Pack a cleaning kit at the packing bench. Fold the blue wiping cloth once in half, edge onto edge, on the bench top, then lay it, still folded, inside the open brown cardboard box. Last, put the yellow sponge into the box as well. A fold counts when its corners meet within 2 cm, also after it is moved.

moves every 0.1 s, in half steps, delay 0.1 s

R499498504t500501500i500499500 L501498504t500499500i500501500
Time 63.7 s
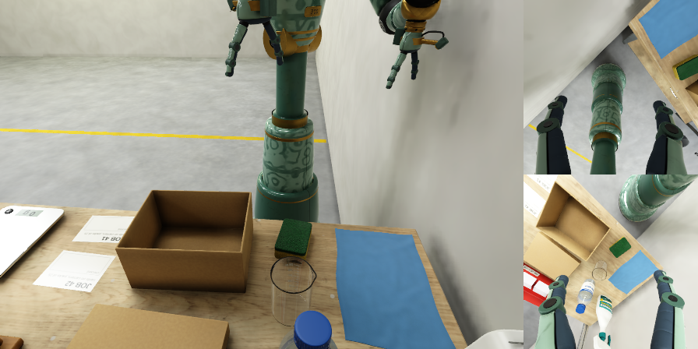C534 R498528369500600500578500562083t500451596i500549597e446485405 L576548413500600500422500438083t500550596i500451597e589523473

R505498505500492500500t500509500i500488500 L498496500498502500500t500490500i500512500
R513496507498480500500t500512500 L496492491498506500500t500488500
R525496507498464500500t500511500i500490500 L492486480496514501500t500489500i500511500e509478477
R537496508498448502500t500508499i500490499 L490480471494520501500t500492499i500510499e517466471
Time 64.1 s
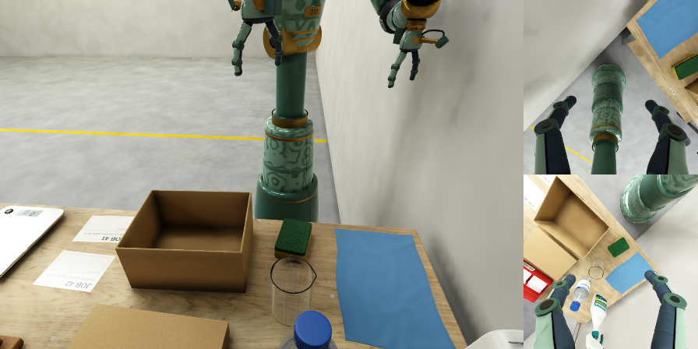C534 R500528369500600500569500573065t500462597i500537597e448488405 L575547411500600499419499442065t500538597i500462597e589521470

R547496510498434502500t500506500i500489500 L489476465494522501500t500494500i500511500e514460464
R551494511498428502500t500505500i500489500 L486474460494524501500t500495500i500511500e508458463
R552494513498428502500t500506500i500488500 L486472460492526500500t500495500i500512500e506456462
R552494513498428502500t500506500i500488500e542516478 L488472461492526500500t500494500i500512500e502460464
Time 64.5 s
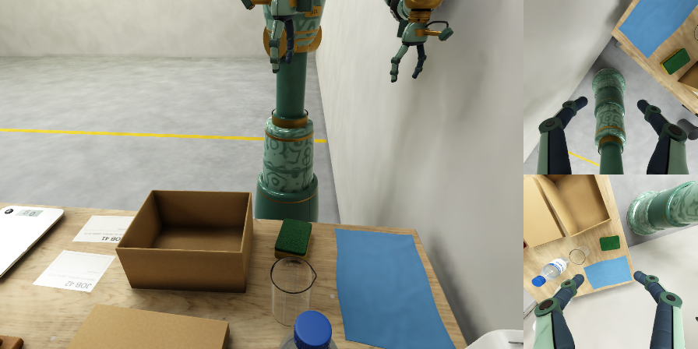C534 R511527371499600498525502597046t500469597i500525597e456496401 L572542403499600495411497454045t500531597i500474597e592514464

R489498504500514500500t500507500i500489500e493496503 L501498504500500500500t500493500i500511500
Rt500507500i500494500 Lt500492500i500505500
Rt500509500i500496500 L500498502t500490500i500505500
R502498500500502500500t500504500i500496499 Lt500496500i500504499
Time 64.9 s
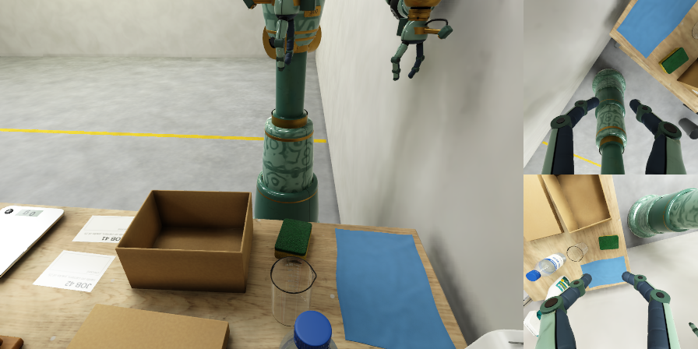C534 R509527371499600498531502595027t500478597i500516597e455495401 L572542403499600495411497454027t500522597i500484597e592514464

Rt500504499i500491498 Lt500497499i500509498
Rt500508497i500485494 Lt500492497i500515494
R501498506500498500500t500505500i500501500 L495498503498502500500t500495500i500499501
R507498506500490500500i500504501 L487496493494504501500e502488490
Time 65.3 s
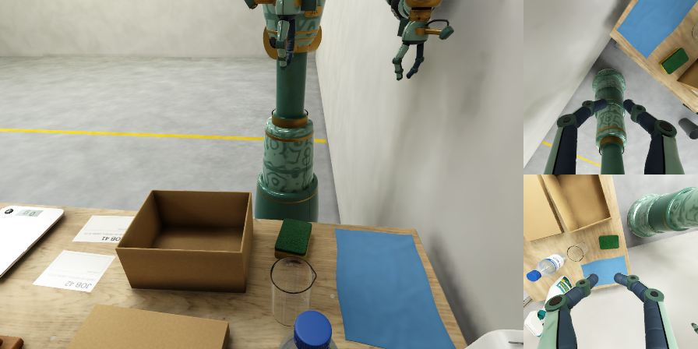C534 R509527371499600499531502595010t500485595i500506594e455495401 L572542403499600495411497455009t500515595i500494594e592514464

R517498508498478500500i500509503 L476492480489508502500e499482484
R499498504500500500500 L501500504500500500500
R493498503t500501500 Li500498500
Ri500501500 L499498504
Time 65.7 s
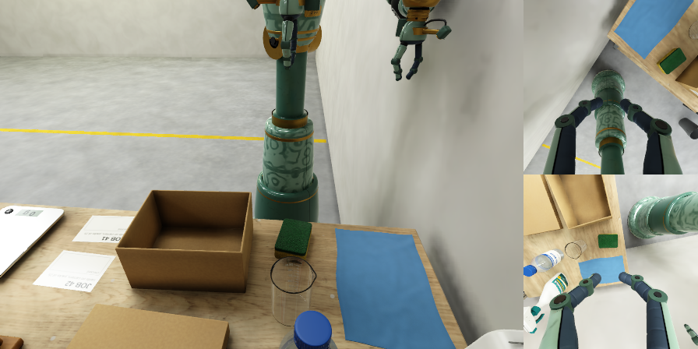C534 R510527371500600499528501596018t500485596i500514597e455496401 L571543402499600494410497456017t500515596i500487597e592514464

hold
hold
hold
Le488508499
Le471522500
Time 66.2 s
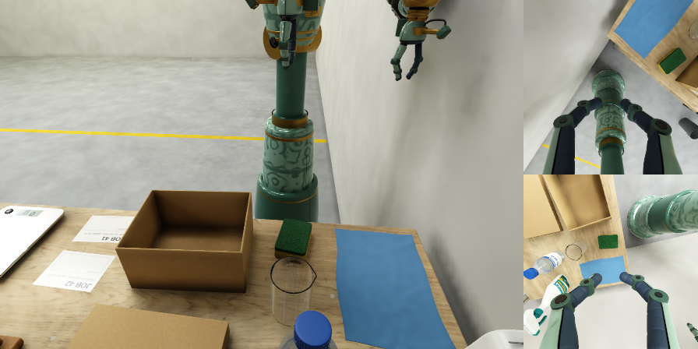C534 R510527371499600499528501596017t500486596i500514597e455496401 L571542402499600493410497456018t500515596i500486597e591514464

Le461528500
Le457528499
Le465520499
hold
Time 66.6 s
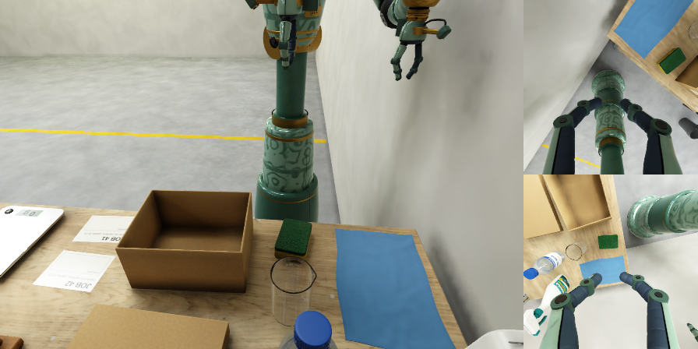C534 R510527371499600499528501596017t500486596i500514597e455496401 L571542402499600494410496456018t500515596i500486597e583520464

hold
R505498505500494500500 L476496487489502502500e498492491
R513498505498482500500 L452492467479506502500e500484482
R525498507498466502500e519500488 L447488454475512501500e502472472
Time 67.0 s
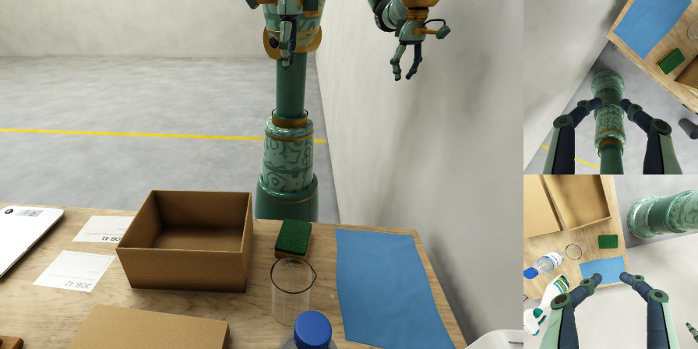C534 R511527371500600499525501597017t500486596i500514597e456496401 L568542400498599489410494457018t500515596i500486597e582519463

R535498510498450502500e528502484 L456484448477518501500e505462468
R545498510498440502500e536510483 L480480453484522499500e509456467
R549498511498434502500e539508482 L503478460491522496500e511454470
R549498511497432503500e539500480 L518478465495524495500
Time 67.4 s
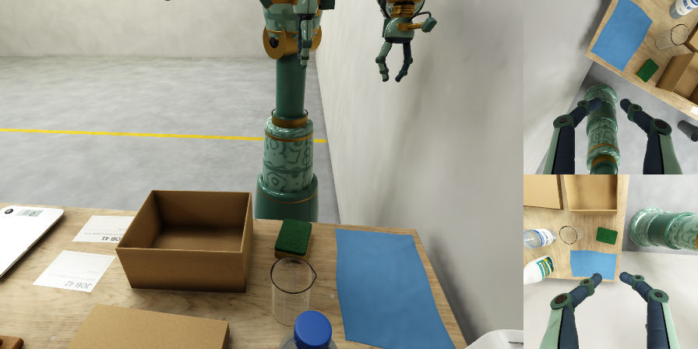C534 R518527372499600497488503599017t500486596i500514597e463497397 L561539389497597476405490471018t500515596i500486597e584511456

R548498513497432503500 L525476471497524495500
R548498513497432503500 L528476473499524496500
R549496511497432503500e543494483 L533476472501522494500
R549498511497432503500e538490484 L535478473501522494500
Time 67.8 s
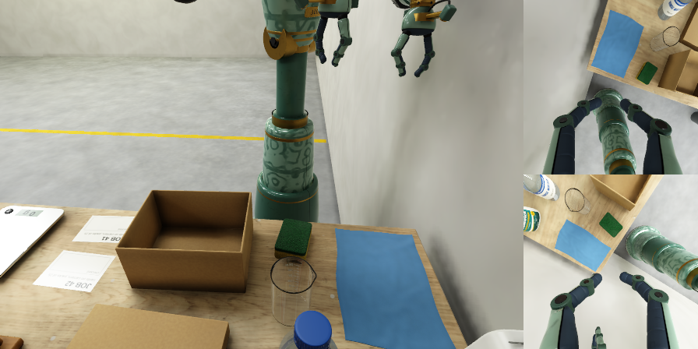C534 R529527373499600495441504581017t500486596i500514597e471497394 L566534381496597475401493488018t500515596i500486597e585503452

R547498510497432503500e544498487 L532478474501524494500
R548498513499432504500 L532478474501524494500
R546498512499434506500 L532476474499522494500
R541498509497442505500 L531478480501520494500
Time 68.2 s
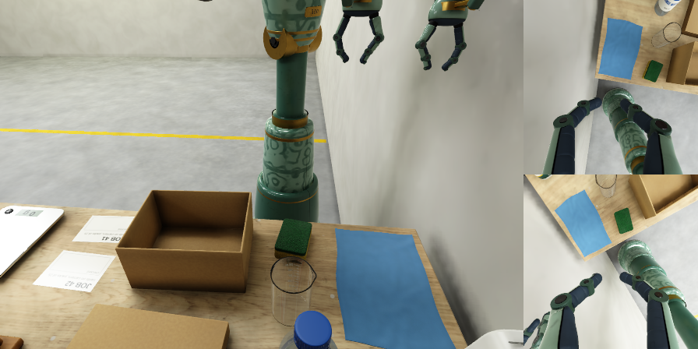C534 R539527375499600493409502542017t500486596i500514597e480497391 L573530374496597477400497505018t500515596i500486597e583494447

R535498508497452503500 L524482485501516496500
R521498509500472502500 L512490492500510498500
R505498505500490500500
hold
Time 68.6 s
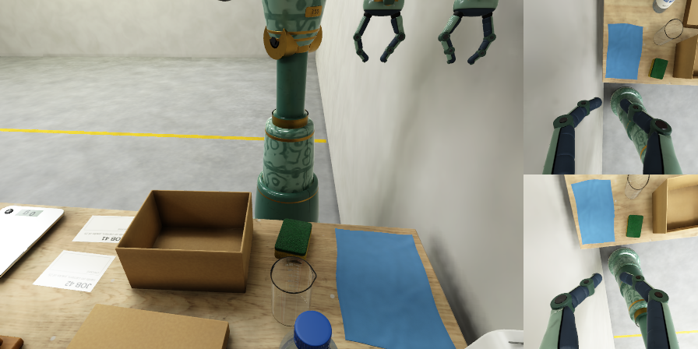C534 R545527376499600492401500515017t500486596i500514597e484497391 L577527370496597478401499515018t500515596i500486597e580489444

hold
R501498504
hold
R501498506
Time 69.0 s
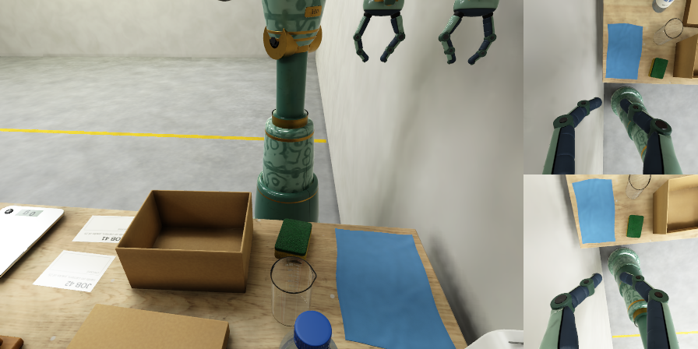C534 R545527375499600492401500515017t500486596i500514597e484497391 L577527370496597478401499515018t500515596i500486597e580489444

R500496508
hold
hold
R501498504
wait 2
R495498503 L494498507
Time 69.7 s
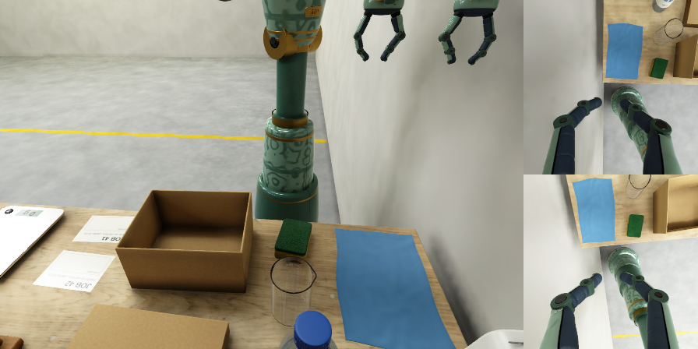C534 R545527376499600492401500515017t500486596i500514597e485497391 L577527370496597478401499514018t500515596i500486597e580489444

R487498503 L488498508
R483498504 L482496506
R481498504 L482496506
R487498503 L487498505
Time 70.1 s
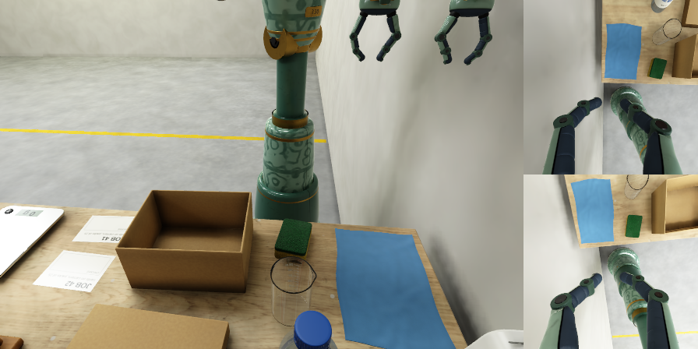C534 R543527376499600492401500515017t500486596i500514597e481496391 L575527370496597478401500514018t500515596i500486597e579489444

hold
hold
hold
hold
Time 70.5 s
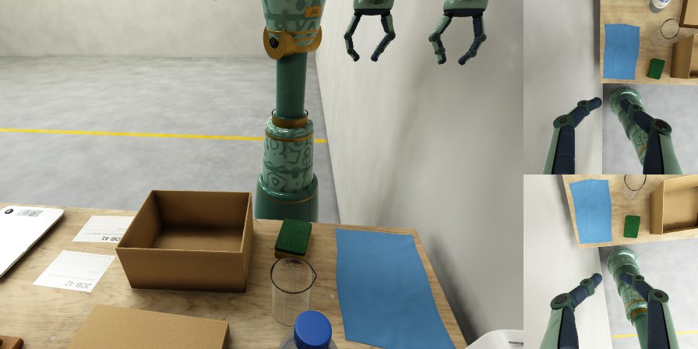C534 R542527376499600492401500515017t500486596i500514597e481496391 L574527370496597478401500514018t500515596i500486597e578489444

hold
R499504504 L498502508
R499512504e502512498 L500510508e500508498
R499520504e504522499 L501520506e502514498
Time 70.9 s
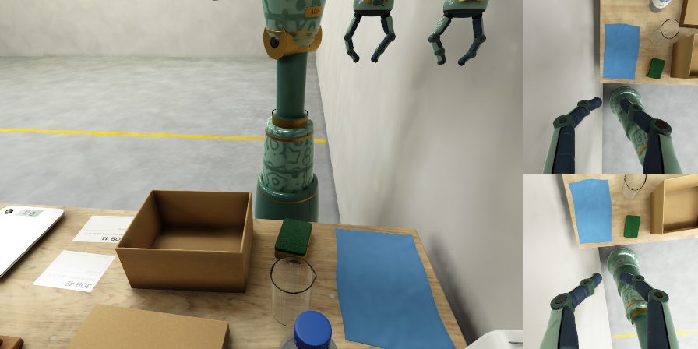C534 R541528376499600492401500515017t500486596i500514597e481497391 L574529371496597478401499514018t500515596i500486597e579490444

R501526504e504530499 L501528506e500522498
R502532502e504534499 L501534506e498528498
R501542504e502540498 L501542506e498534498
R499548504e502546498 L501548506e498538498
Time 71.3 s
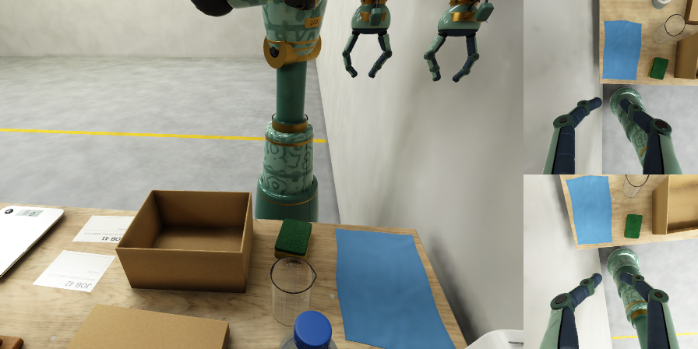C534 R542536376499600492401500515017t500486596i500514597e481504391 L574537370496597478401499515018t500515596i500486597e580497444

R499554504e502550500 L501554506e498542498
R499552504e502548500 L499550506e497542497
R501544504e504544499 L499542506e497540497
R501538504e504542499 L499538506e498540498
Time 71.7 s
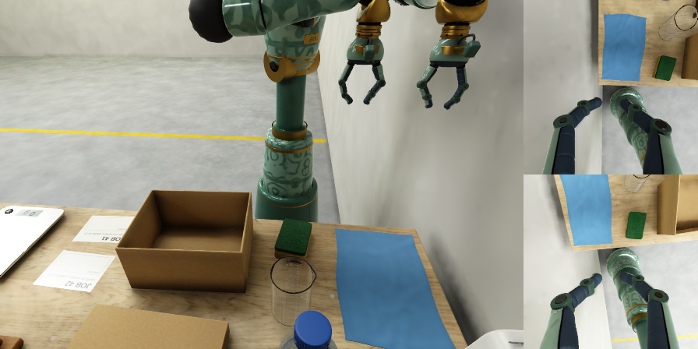C534 R541547376499600492401500515017t500486596i500514597e480514391 L574548370496597478401499514018t500515596i500486597e580506444

R501542504e504546499 L501542506e498542498
R499544504e504546499 L501544506e498542498
R499544504e504546499 L501544506e498542498
R499544504e504546499 L499544506e498542498
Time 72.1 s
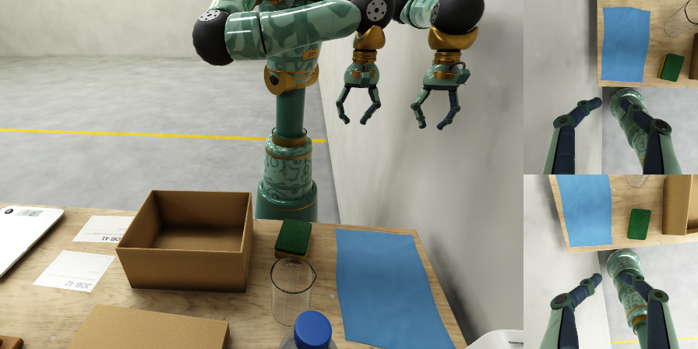C534 R541557376499600492401500515017t500486596i500514597e480524390 L574557370496597478401499515018t500515596i500486597e581515444

R502542502e504544499 L499542506e498542498
R502542502e504544499 L501542506e498540498
R501540504e504542499 L501540506e498538498
R499538504e502540498 L501538506e498538498
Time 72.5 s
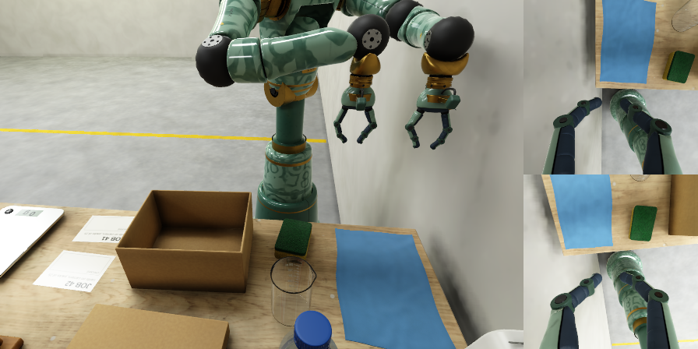C534 R542566376499600492401500515017t500486596i500514597e480533390 L574567370496597478401499514018t500515596i500486597e582524444

R499538504e502540498 L501536506e498538498
R499538504e502540498 L501536506e498536498
R499534504e505538497 L499534506e499534496
R500536502e505538497 L499536506e499536496
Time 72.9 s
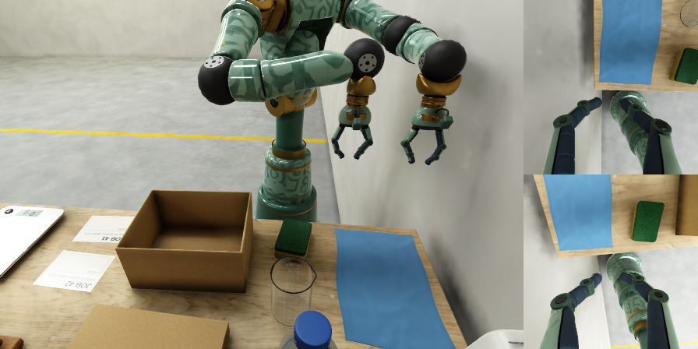C534 R541575376499600492401500515017t500486596i500514597e480542390 L574575371496597478401500514018t500515596i500486597e583532444

R502538502e505540497 L499538506e499538496
R501536504e505540497 L499536504e501538496
R499540504e503544497 L501540504e501540496
R499542504e503546497 L501542506e501544496
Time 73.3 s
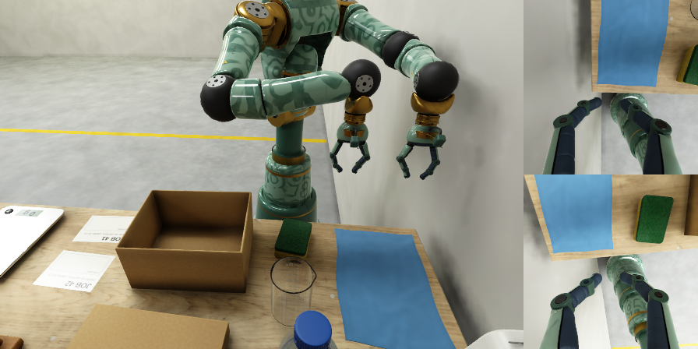C534 R542583376499600492401500515017t500486596i500514597e480550390 L574584370496597478401500514018t500515596i500486597e584541443

R499544504e504546499 L501544506e500544498
R500538502e505540497 L501538506e501538496
R500536502e505540497 L499536504e501536496
R501538504e505542497 L499540504e501540496
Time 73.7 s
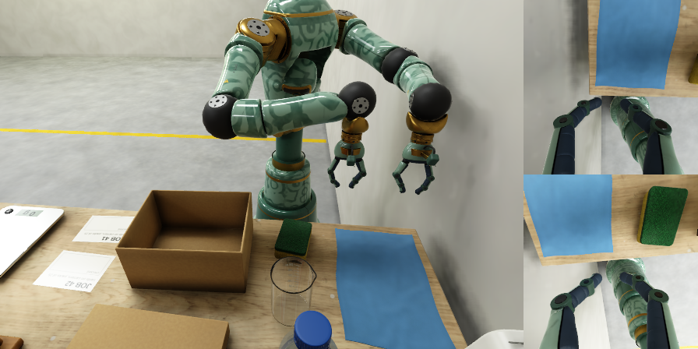C534 R541592376499600492401500515017t500486596i500514597e480559389 L574592371496597478401499514018t500515596i500486597e585550443

R501540504e505544497 L499540504e503540497
R499542504e503544497 L501540506e503542497
R499540504e503544497 L501538506e503540497
R500532502e505540497 L499534504e503536497
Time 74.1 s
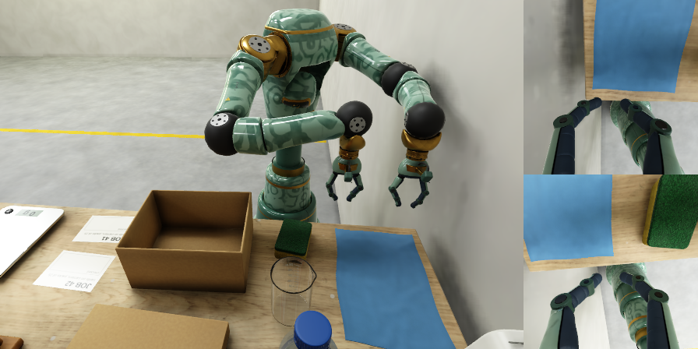C534 R541601376499600492401500515017t500486596i500514597e480569389 L574602371496597478401499514018t500515596i500486597e587559443

R500524502e505536495 L499524504e505530495
R499516504e505526497 L501516504e503520497
R501508504 L501508504
hold
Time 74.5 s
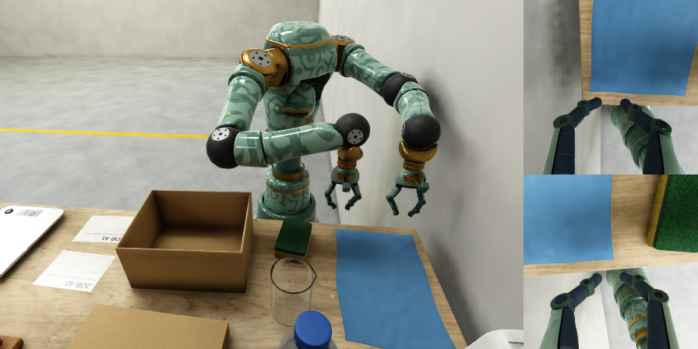C534 R541605376499600492401500515017t500486596i500514597e480574388 L574605371496597478401500514018t500515596i500486597e589563443

L499500506
hold
hold
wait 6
R504510501 L504510499
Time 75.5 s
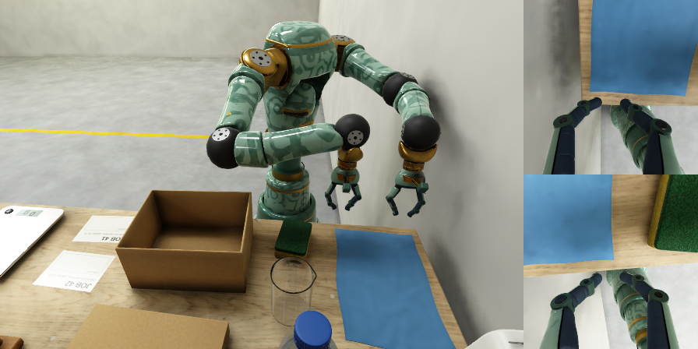C534 R542605376499600492401500515017t500486596i500514597e480574388 L574606371496597478401499514018t500515596i500486597e588563443

R507524497 L508522493
R510536494500498502500 L513536497
R512544492 L516542501498498498500
R511544494498498500500 L516542503
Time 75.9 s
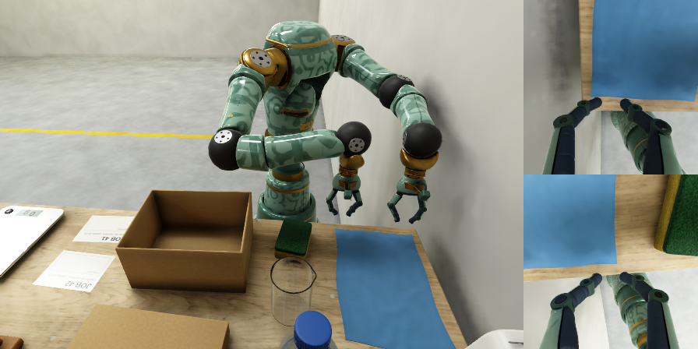C534 R543611375498600492401500514017t500486596i500514597e482577389 L576612369496597478401500514018t500515596i500486597e586566442

R509538498 L509536504
R502530500 L503528505
R500522502 L499522504
R500512502 L499512504
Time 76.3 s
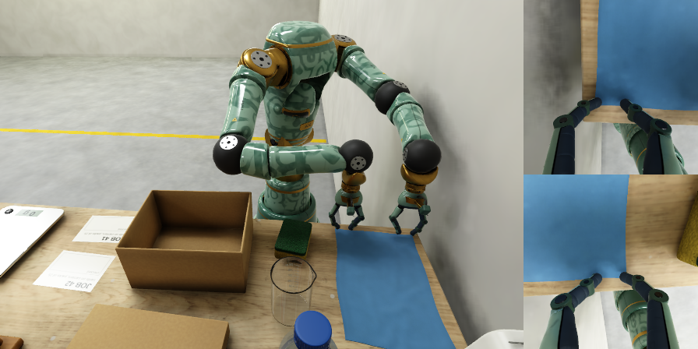C534 R544619373499600491401500513017t500486596i500514597e483579390 L577619369497597477401500514018t500515596i500486597e583569442

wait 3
L501500506t500499500
R501502504
hold
Ri500500501 L501502506
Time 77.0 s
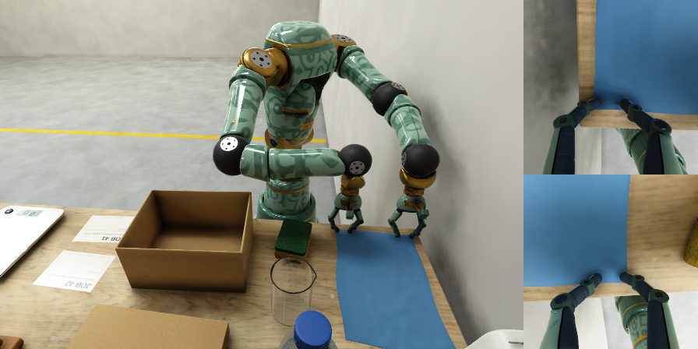C534 R544620373499600491401500513017t500486596i500514596e483579390 L577620369497597477401500514017t500514596i500486597e583569442

R500502502t500499500
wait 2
Rt500504500i500496500 Lt500495500i500505500
hold
Rt500504500i500496500
Rt500505500i500496500 Lt500499500i500505500
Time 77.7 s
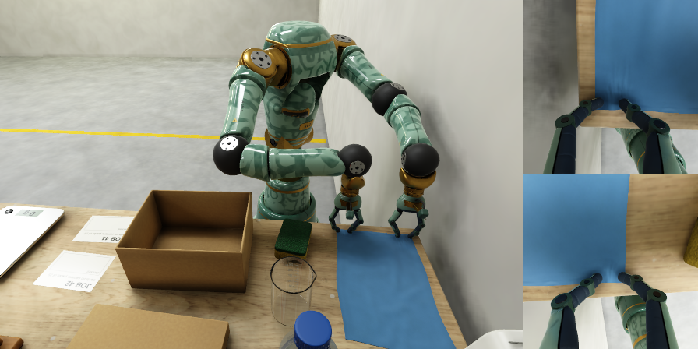C534 R545620373499600491401500513013t500487596i500511596e483579390 L577620369497597477401500514012t500513597i500490597e583569442

Rt500505500i500496500 Li500505500
Rt500501500i500496501 Li500505500
Ri500496500 Li500505500
R497502503i500495500 Li500505500
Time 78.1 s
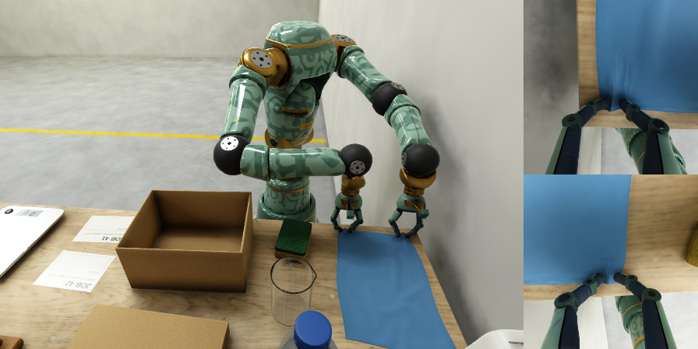C534 R545620373499600491401501513008t500488597i500507597e483579390 L577620369497597477401500514008t500513597i500495597e583569442

Ri500495500 Li500505500
Ri500495500 Li500505500
Ri500495500 Lt500498499i500502499
Rt500502499 Lt500482492i500521484
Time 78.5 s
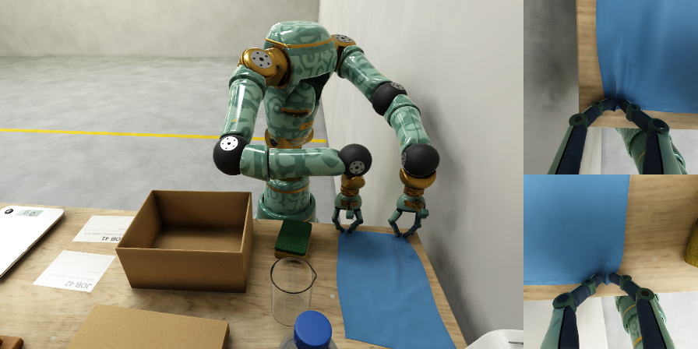C534 R545620373499600491401501513004t500487597i500501597e483579390 L577620369497597477401500514002t500513597i500500597e583569442

Rt500518492i500479485 Lt500470479i500532461
Rt500531479i500468462 L501500504t500465468i500533445
R499502504t500535467i500468443
L501500506
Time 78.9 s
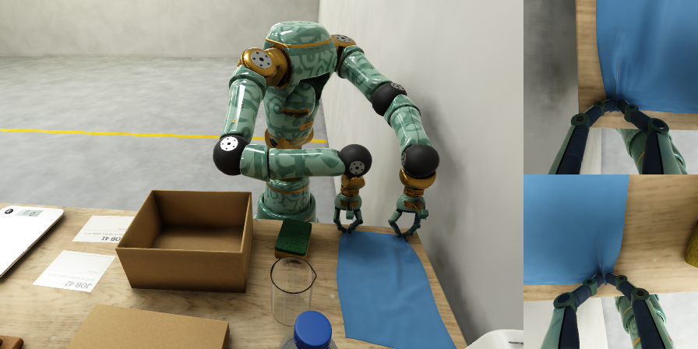C534 R545620373499600491401500513000t500489596i500499596e483580390 L577620369497597477401500514000t500511595i500501595e583569441

R499502504i500467444 L499502506t500467470i500533446
Rt500534470i500467446 Li500533447
R500500502i500467448
R500502502 Li500533448
L501502506
hold
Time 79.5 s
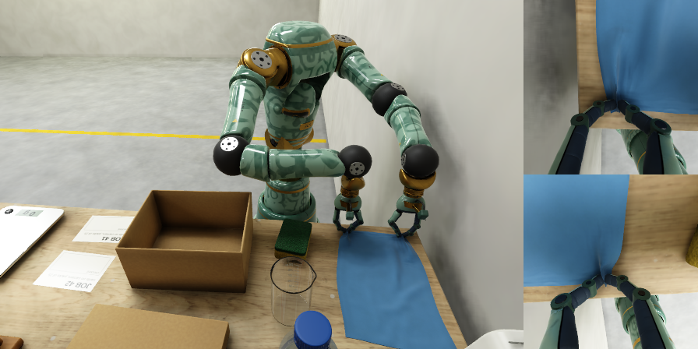C534 R545621373499600491401500513000t500489594i500498594e483580390 L577621369497597477401500514000t500511594i500502594e583569442

Rt500534471
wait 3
R501484504 L499484506504500501500
R503464505 L496466507506500499500
R503454505 L496454507506500499500
R503456505500500502500 L498454510506500499500
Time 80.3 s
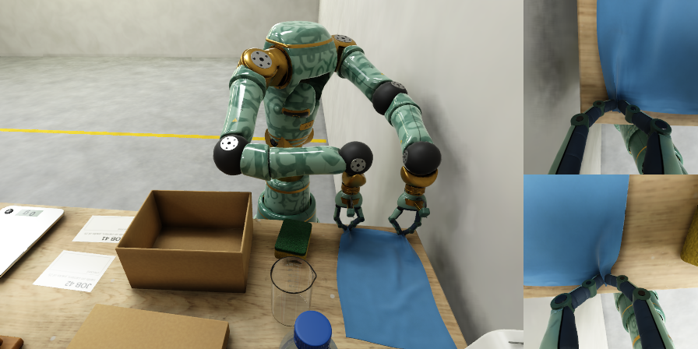C534 R545616374499600491401500513000t500489594i500498594e483578389 L577617369497598480401500514000t500511594i500502594e583566441

R503470505 L498470508
hold
R499498504
L499498506
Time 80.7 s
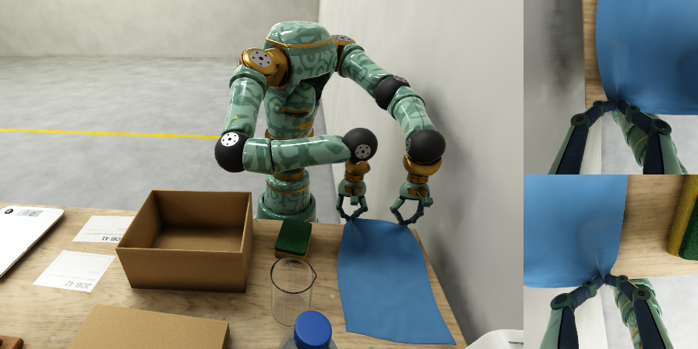C534 R545612374498600491401499513000t500489594i500498594e484577388 L577612370497598483401500514000t500511594i500502594e583564441

hold
hold
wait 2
L500496508
R500498502 L500496510
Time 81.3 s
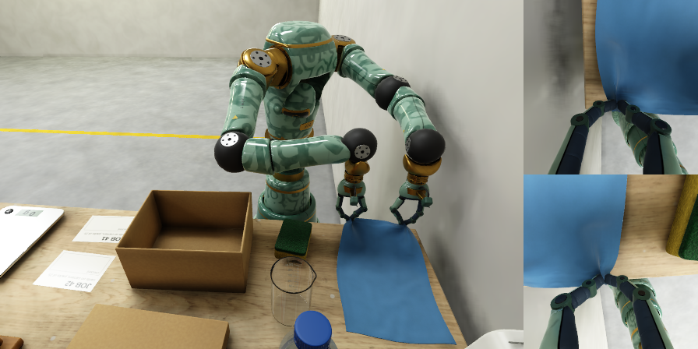C534 R545612374498600491401499513000t500489594i500498594e484577388 L577612370497598483401500514000t500511594i500502594e584564441

hold
hold
hold
R496480507 L496480509503500497500
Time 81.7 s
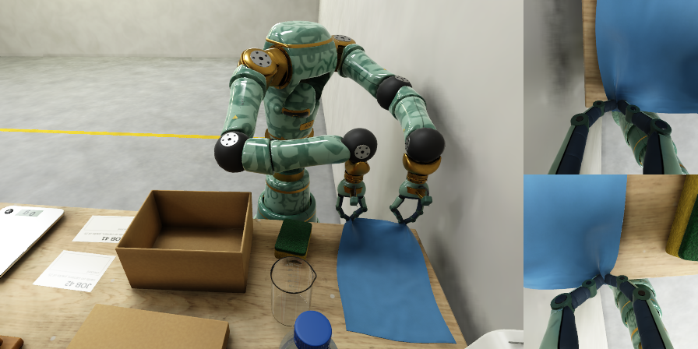C534 R545612374498600491401499513000t500489594i500498594e484577388 L577612370497598483401500514000t500511594i500502594e584564441

R493460513 L493460513506500493500
R490436518500500498500e494464489 L490436518506500489500
R489416520e489440483 L485418521507498485500
R489406524e489428483 L485408523510498484500
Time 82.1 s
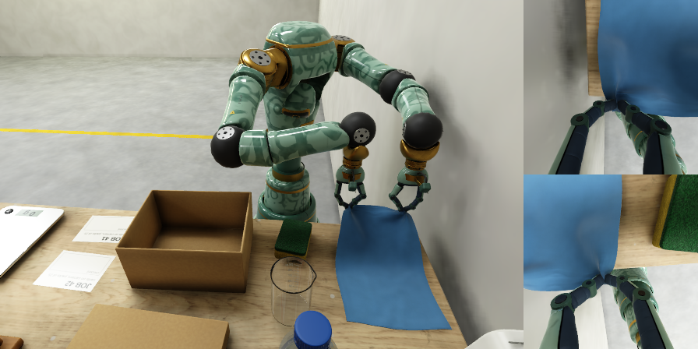C534 R543600377499600491401500513000t500489594i500498594e482569386 L575600373505599487401507513000t500511594i500502594e586558441

R488404526500502500500e495424487 L487404524509498486500
R491402525e496424491 L491402525506500489500
R495400523e505422495 L495402523504500493500
R499400524e507424497 L499402524503500495500
